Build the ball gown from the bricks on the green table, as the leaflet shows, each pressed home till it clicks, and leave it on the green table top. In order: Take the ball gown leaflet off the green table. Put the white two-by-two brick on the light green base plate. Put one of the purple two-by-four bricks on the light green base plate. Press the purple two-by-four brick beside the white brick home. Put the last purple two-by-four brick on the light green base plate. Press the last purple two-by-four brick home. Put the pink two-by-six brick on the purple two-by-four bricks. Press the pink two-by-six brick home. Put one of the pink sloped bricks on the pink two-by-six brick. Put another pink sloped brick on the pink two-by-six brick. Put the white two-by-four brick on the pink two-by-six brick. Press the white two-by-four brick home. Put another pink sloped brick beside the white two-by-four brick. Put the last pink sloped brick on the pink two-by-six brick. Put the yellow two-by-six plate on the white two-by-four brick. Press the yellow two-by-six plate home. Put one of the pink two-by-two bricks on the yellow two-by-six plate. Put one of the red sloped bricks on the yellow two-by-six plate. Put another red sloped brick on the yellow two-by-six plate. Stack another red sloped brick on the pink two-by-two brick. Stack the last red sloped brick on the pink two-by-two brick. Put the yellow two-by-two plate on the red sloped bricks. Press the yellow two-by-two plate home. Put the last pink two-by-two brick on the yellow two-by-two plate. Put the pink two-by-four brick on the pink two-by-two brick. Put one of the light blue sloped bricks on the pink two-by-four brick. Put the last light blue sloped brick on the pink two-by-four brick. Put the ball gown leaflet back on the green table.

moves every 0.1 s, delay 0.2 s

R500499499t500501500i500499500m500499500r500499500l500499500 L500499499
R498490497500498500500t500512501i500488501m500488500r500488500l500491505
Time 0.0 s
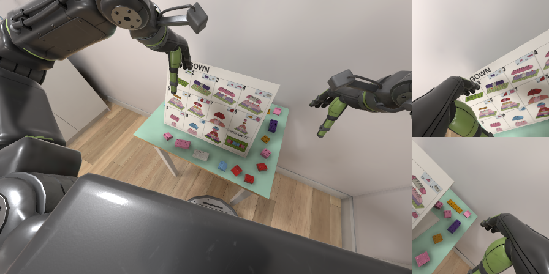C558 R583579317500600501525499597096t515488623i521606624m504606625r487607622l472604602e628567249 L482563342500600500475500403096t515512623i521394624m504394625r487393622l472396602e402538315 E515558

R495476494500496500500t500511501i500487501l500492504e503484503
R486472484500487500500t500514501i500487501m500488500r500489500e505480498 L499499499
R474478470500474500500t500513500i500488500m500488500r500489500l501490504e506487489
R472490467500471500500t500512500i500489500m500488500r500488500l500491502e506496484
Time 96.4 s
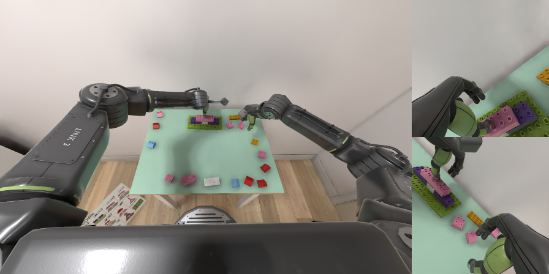C555 R548626359501600500480500598046t515516624i523577625m507578626r490540566l478539559e610584285 L498633386500599512497512401039t515480624i524426626m507426625r490460566l479461560e438559315 E499555

L498515498t500502501e501508498
L497517497e502509499
L497520497t501503502
L496521498t501504502
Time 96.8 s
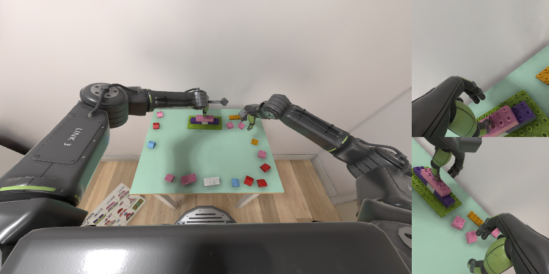C555 R548626359500600500480500598046t515516624i523577625m507578626r490540566l478539559e610584286 L498634387501599511496512401038t514479623i524426626m507426625r490460566l479461560e439559315 E499555

L496522497t501505502
L496524497t501506502
L496527497t501507502
L499501502500500500500t501509502
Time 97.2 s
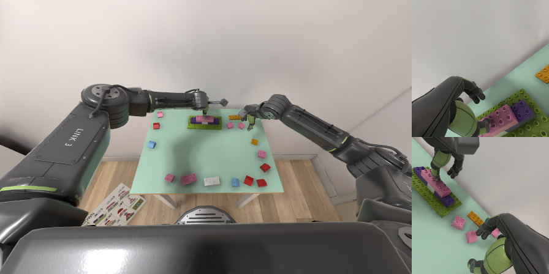C555 R548626359501600500480500598046t515516624i523577625m507578626r490540566l478539559e610584286 L498635387501599511496511401036t515477624i524426626m507426625r490460566l479461560e439560316 E499555

Lt501510502
hold
Lt500500499
Lt500498499
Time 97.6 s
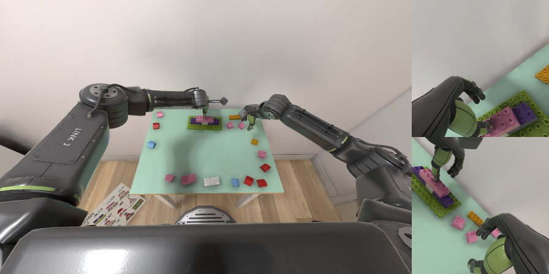C555 R548626359501600500480500598046t515516624i523577625m507578626r490540566l478539559e610584284 L498634386501599510497510401044t515484625i524426626m507426625r490460566l479461560e438559314 E499555

Lt500498499
Lt500498500
hold
Lt500498500
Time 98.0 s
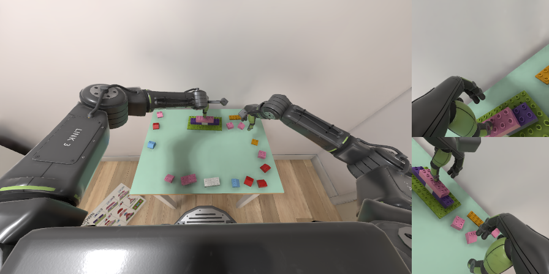C555 R548626359501600500480500598046t515516624i523577625m507578626r490540566l478539559e610584285 L498634386501599511496511401042t515483624i524426626m507426625r490460566l479461560e438560314 E499555

Lt500497500
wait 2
R499488501500503500500t500496500i500504500m500504500 L496489494500503500500t499500500i500497500m500497500
R499480503500507500500 L492476486500508500500e477481499
R497488508500516500500 L485472471500518500500t500502500e458472494
R497502513500526499500 L479479455499527501500t500502500e446475488
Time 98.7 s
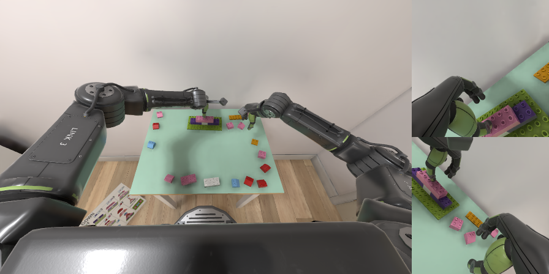C555 R548622359500600500485500599052t515514624i523580625m507581626r490540566l478539559e609583286 L496630383502599510491510401043t515482624i524424626m507423625r490460566l479461560e433556313 E499555

R497511515501530499500 L476487447499532501500e445480482
R497515516501531499500 L475494445498534501500e451479479
R498517516501531500500 L476498444498534501500e459478478
R499516515501529500500 L476499445498533501500e466477478
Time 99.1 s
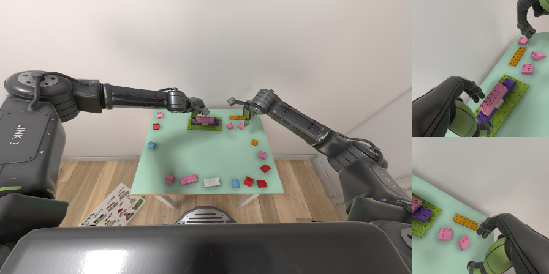C555 R547627367500600500533500594054t515512624i523581625m507582626r490540566l478539559e599588293 L486624359504600507443508418046t515483624i524423626m507423625r490460566l479461560e411546306 E499555

R500514510501519499500 L480499454498528501500e476481482
R499513504500510499500 L485500463498523501500e488480488
R500512501500505500500 L487500467499521501500e496478492
R501509501501503500500 L487500468499520501500e489490489
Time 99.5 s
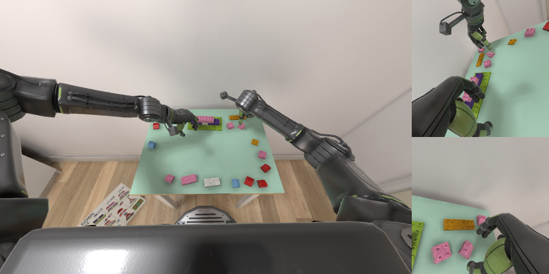C555 R547633371500600500556500583054t515512624i523581625m507582626r490540566l478539559e589592297 L479624341504600503418505444046t515483624i524423626m507423625r490460566l479461560e399537298 E499555

L487500467499520501500e476512483
L487501466499520501500e470529479
L485502463500522501500e472533477
L481504455500528501500e476526476
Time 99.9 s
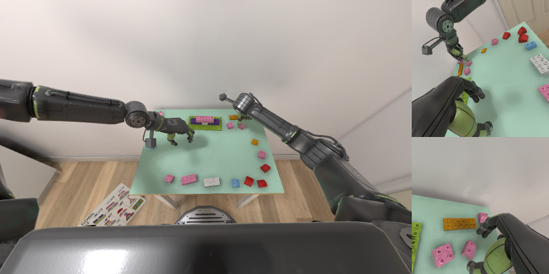C555 R547635372500600500558500581054t515512624i523581625m507582626r490540566l478539559e588593297 L472625325503600501403503474046t515483624i524423626m507423625r490460566l479461560e390540291 E499555

L478507449500532502500e480518477
L479513449500532502500e487514483
L482519455500528502500e491512489
L488523470500519501500e497511496
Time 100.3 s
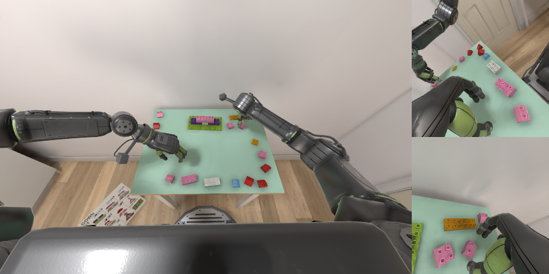C555 R547635372500600500558500582054t515512624i523581625m507582626r490540566l478539559e588593297 L463630304501600500402501520046t515483624i524423626m507423625r490460566l479461560e381549281 E499555

L494521485500509501500
L498512494500503501500
hold
hold
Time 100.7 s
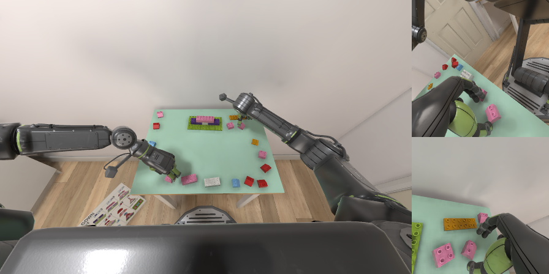C555 R547635372500600500558500582054t515512624i523581625m507582626r490540566l478539559e588593297 L461637298500600500405500532046t515483624i524423626m507423625r490460566l479461560e380553280 E499555

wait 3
L501499500
hold
hold
R501509500499500500500t500504500i500498500m499497500 L501499499
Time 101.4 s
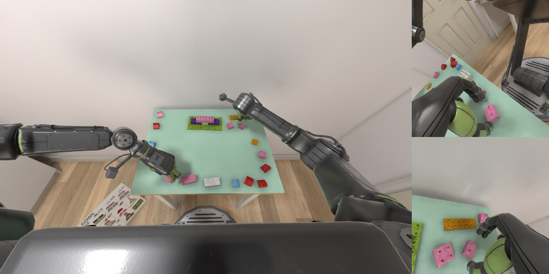C555 R547635372500600500558500582054t515512624i523581625m507582626r490540566l478539559e588593297 L461637298500600500405500532046t515483624i524423626m507423625r490460566l479461560e380553280 E499555

R502518501499499500500t500506500i500495500m499494500
R502520500t500506500
R501517499t500505500i500495500m500494500
R500510499t500504500i500495500m500494500
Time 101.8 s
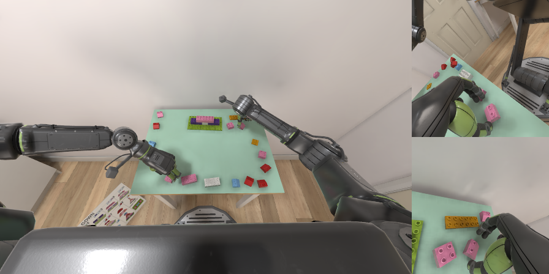C555 R547641372500600499557501582045t515517625i523577625m506577626r490540566l478539559e587595296 L461637298500600500405500532046t515483624i524423626m507423625r490460566l479461560e380553280 E499555

Rt500504500i500495500m500494500
Rt500504500i500495500m500494500
Rt500504500i500495500m500494500
R501499499t500504500i500495500m500494500
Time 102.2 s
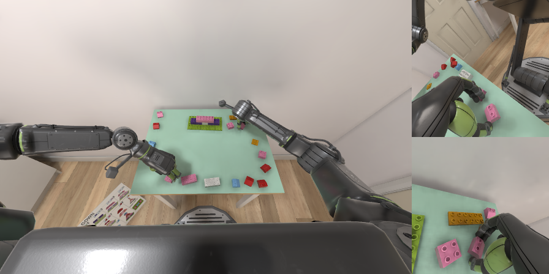C555 R547644372500600499557501582035t515521625i523572625m506571626r490540566l478539559e586596296 L461637298500600500405500532046t515483624i524423626m507423625r490460566l479461560e380553280 E499555

Rt500505500i500495500m500494500
Rt500500499i500495500m500500499
Rt500507498i500497499m500496498
Rt501517496i499494498m500492497r500500498l501501498
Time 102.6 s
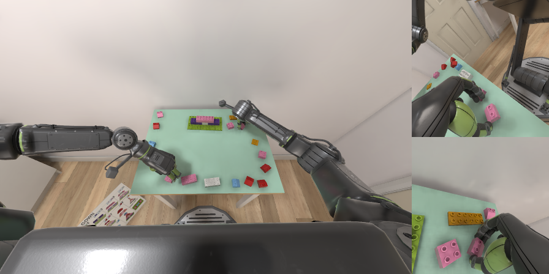C555 R547644372500600500557500582028t515523625i524567626m506566626r490540566l478539559e586596296 L461637298500600500405500532046t515483624i524423626m507423625r490460566l479461560e380553280 E499555

Rt502527492i499490496m500488495r500500497
Rt503527492i498489497m500487495l501500497
Ri499488497r500500497l500500498
R500496499r500500497l500500498
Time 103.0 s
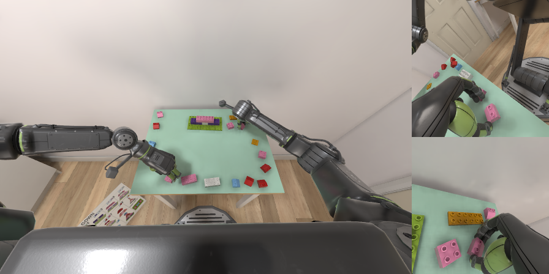C555 R547644372500600499557501582026t515525624i524566625m506566625r490540564l479540557e586596296 L461637298500600500405500532046t515483624i524423626m507423625r490460566l479461560e380553280 E499555

R497483500500499500500i499488496r500500497l500500498
R491469501500495500500i498488496r500500497l500501498
R472466504500486499500e494485514
R453471508500476499500r500501497l500501498
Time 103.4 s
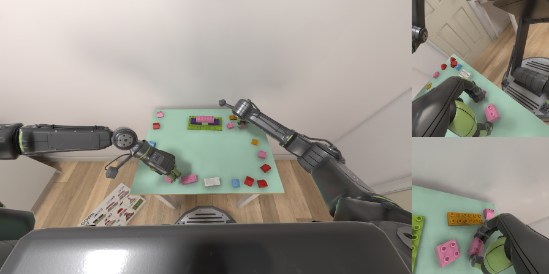C555 R546639373500600500556500583026t515525624i524566625m507566625r490540561l479540555e587594297 L461637298500600500405500532046t515483624i524423626m507423625r490460566l479461560e380553280 E499555

R440481510500470499500
R440495509500470498500
R455509507500477499500r500501499l500501498
R475518503500486500500
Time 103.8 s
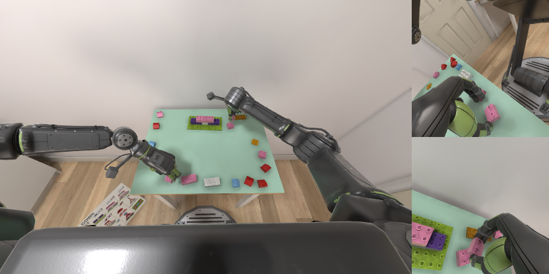C555 R522630376503600500517499599026t515525624i524566625m507565625r490541558l478541552e577589304 L461637298500600500405500532046t515483624i524423626m507423625r490460566l479461560e381553280 E499555

R491514501500494500500
R499504499501498500500t503526492r499501499
R501499499
hold
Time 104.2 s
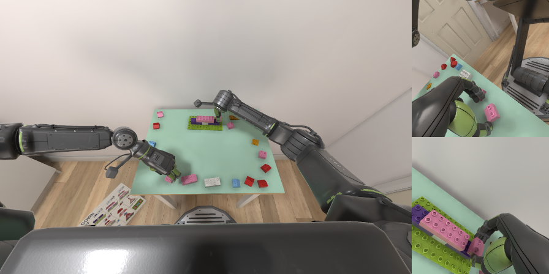C555 R515635377504600500504499600026t515525624i524566625m507565625r490542557l478542551e573590305 L461637298500600500405500532046t515483624i524423626m507423625r490460566l479461560e381553280 E499555

hold
R499501499500500501500
R498502498500500502500
R497502497500499503500
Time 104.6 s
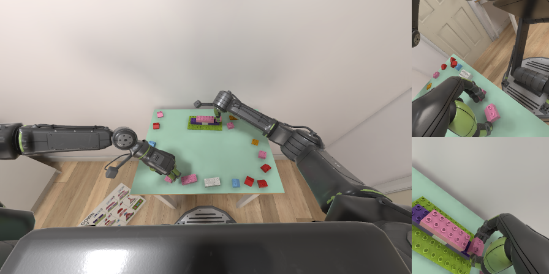C555 R515635377503600501503499600026t515525624i524566625m507565625r490542556l478542551e573591304 L461637298500600500405500532046t515483624i524423626m507423625r490460566l479461560e381553280 E499555

R497502498
R498503500
R499503501
R499502501e498497502
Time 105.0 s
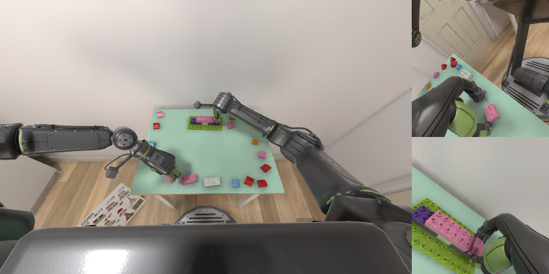C555 R513637377501600501502499600026t515525624i524566625m507565625r490542556l478542551e573592304 L461637298500600500405500532046t515483624i524423626m507423625r490460566l479461560e380553280 E499555

R500502500
R501503500
R501505500
R501506500
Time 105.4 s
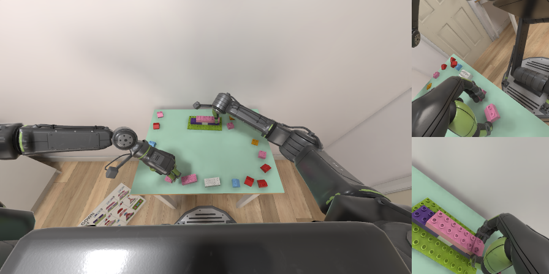C555 R513637378501600501502499600026t515524624i524566625m507565625r490542556l478542551e573591305 L461637298500600500405500532046t515483624i524423626m507423625r490460566l479461560e381553280 E499555

R501508500
R501509499
R501509499
R502511499
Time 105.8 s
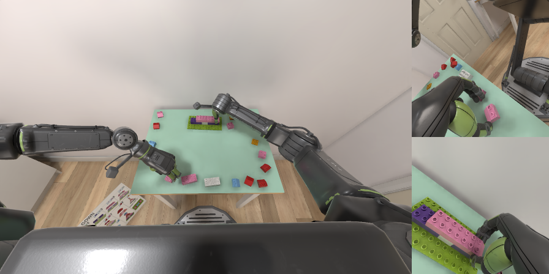C555 R512638379500600502502498600026t515524624i524565625m507565625r490542556l478542551e572591305 L461637298500600500405500532046t515483624i524423626m507423625r490460566l479461560e381553281 E499555

R502512498
R502514498
R501500500500500500500
R501499499
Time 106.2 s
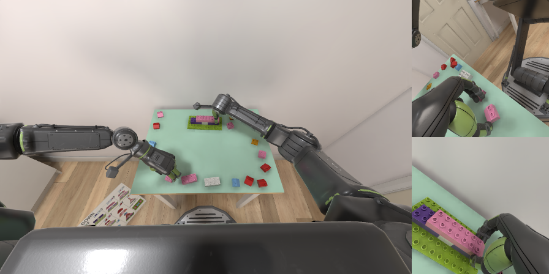C555 R512639379500600502502498600026t515524624i524565625m507564625r490542556l478542551e572592305 L461637299500600500405500532046t515483624i524423626m507423625r490460566l479461560e381553281 E499555

hold
hold
hold
hold
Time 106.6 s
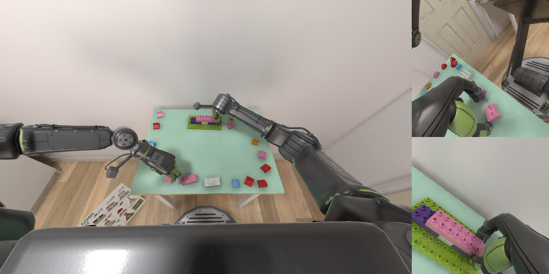C555 R513638378500600502502498600026t515524624i524565625m507565625r490542556l478542551e572592304 L461637298500600500405500532046t515483624i524423626m507423625r490460566l479461560e381553280 E499555

R501500498499500500500
hold
R501500498
hold
Rt501527492m499487495r500501499
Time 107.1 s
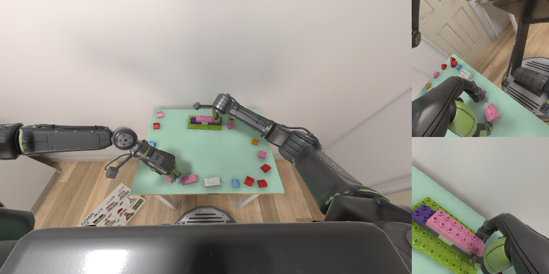C555 R513638378500600501502499600026t516524624i524565625m507565625r490542556l478542551e572592304 L461637298500600500405500532046t515483624i524423626m507423625r490460566l479461560e381553280 E499555

hold
L501501499
L501509499500499500500
L502517498500498500500
L502519498
L501517499
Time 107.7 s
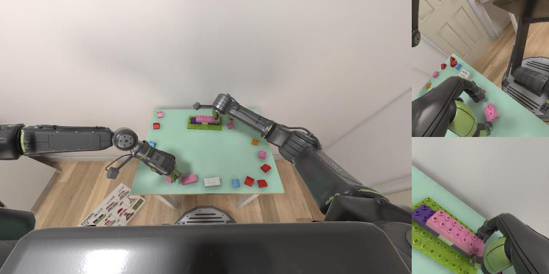C555 R513638378500600501502499600026t515524624i524565625m507565625r490543556l478542551e572592304 L461640298500600500405500531046t515483624i524423626m507423625r490460566l479461560e381555281 E499555

L501509500
L501502500
hold
hold
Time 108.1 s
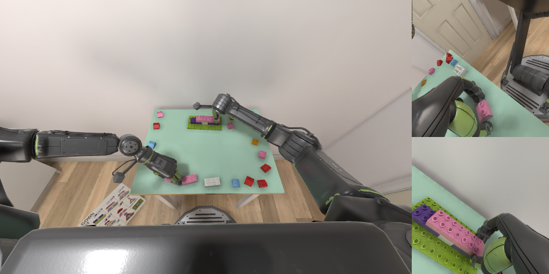C555 R513638378500600501502499600026t515524624i524565625m507565625r490543556l478542551e572592304 L461646298500600500405500530046t515483624i524423626m507423625r490460566l479461560e382558282 E499555

R501499499t500514497i499494499m499493498 Lt500495500i500506500m500505500
Rt500499500i500499500m500499500
Rt500498500i500502500m500502500 Lt500495500i500506500m500505500
R501499499t500496500i500504500m500504500 Lt500495500i500506500m500505500
Rt500492500i500511500m500513500r500499502l500499501 Li500506500m500505500
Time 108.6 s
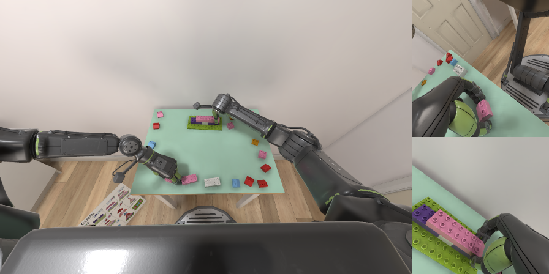C555 R513638378501600501502499600029t515522625i524566625m507566625r490543556l478542551e572592304 L461646298500600500405500530036t515479624i524429626m507427625r490460566l479461560e382557282 E499555

R501496499t500488499i500514500m500515500r500497503l501497503 Lt500496500i500506500m500505500
R501484497501497500500t500492500r500498506l500499504 Lt501500500i500502500m500505500
R500471492500492500500t500497500m500505500r500499504l500499503 Lt500499500i500502500m500501500
R499467483500481500500r500500503l500500506 Lt501489497i499506498m500504498r500500499l500500499
